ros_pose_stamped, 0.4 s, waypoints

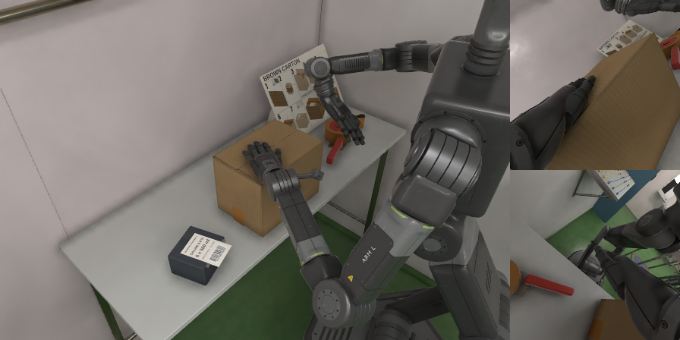R 329 -298 913, 11 4 -99, -97 21 -10, 28, tips 56 103 74, 27 140 101, 4 154 102, -17 144 98, -40 123 85. L 432 7 913, 30 -33 -90, -59 67 -44, 30, tips 56 -104 75, 27 -144 97, 4 -153 102, -17 -144 97, -40 -122 86. Base. Camera 40 843 1705, 35 -68 -64, -89 -45 -2
right_pose: {position: {x: 0.3294, y: -0.2981, z: 0.9128}, orientation: {x: -0.628, y: 0.776, z: -0.019, w: 0.056}}
right_gripper: {position: 0.0285}
right_thumb: {thumb_x: 0.0557, thumb_y: 0.1035, thumb_z: 0.0745}
right_index: {index_x: 0.0266, index_y: 0.1404, index_z: 0.1008}
right_middle: {middle_x: 0.0040, middle_y: 0.1535, middle_z: 0.1021}
right_ring: {ring_x: -0.0174, ring_y: 0.1444, ring_z: 0.0975}
right_little: {little_x: -0.0395, little_y: 0.1230, little_z: 0.0851}
left_pose: {position: {x: 0.4318, y: 0.0073, z: 0.9128}, orientation: {x: -0.345, y: 0.911, z: -0.212, w: 0.082}}
left_gripper: {position: 0.0298}
left_thumb: {thumb_x: 0.0557, thumb_y: -0.1037, thumb_z: 0.0748}
left_index: {index_x: 0.0265, index_y: -0.1437, index_z: 0.0967}
left_middle: {middle_x: 0.0044, middle_y: -0.1533, middle_z: 0.1015}
left_ring: {ring_x: -0.0172, ring_y: -0.1445, ring_z: 0.0974}
left_little: {little_x: -0.0397, little_y: -0.1221, little_z: 0.0860}
base: {forward: 0.0000, left: 0.0000, turn_left: 0.000}

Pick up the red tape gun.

right_pose: {position: {x: 0.3333, y: -0.3697, z: 0.8583}, orientation: {x: -0.739, y: 0.674, z: 0.000, w: 0.003}}
right_gripper: {position: 0.0282}
right_thumb: {thumb_x: 0.0564, thumb_y: 0.1037, thumb_z: 0.0749}
right_index: {index_x: 0.0270, index_y: 0.1433, index_z: 0.0970}
right_middle: {middle_x: 0.0039, middle_y: 0.1535, middle_z: 0.1021}
right_ring: {ring_x: -0.0173, ring_y: 0.1451, ring_z: 0.0982}
right_little: {little_x: -0.0395, little_y: 0.1229, little_z: 0.0852}
left_pose: {position: {x: 0.4277, y: 0.0105, z: 0.8979}, orientation: {x: -0.344, y: 0.917, z: -0.190, w: 0.073}}
left_gripper: {position: 0.0148}
left_thumb: {thumb_x: 0.0577, thumb_y: -0.1024, thumb_z: 0.0763}
left_index: {index_x: 0.0250, index_y: -0.1389, index_z: 0.1020}
left_middle: {middle_x: 0.0063, middle_y: -0.1440, middle_z: 0.1106}
left_ring: {ring_x: -0.0161, ring_y: -0.1375, ring_z: 0.1043}
left_little: {little_x: -0.0398, little_y: -0.1224, little_z: 0.0849}
base: {forward: 0.0001, left: 0.0001, turn_left: 0.000}
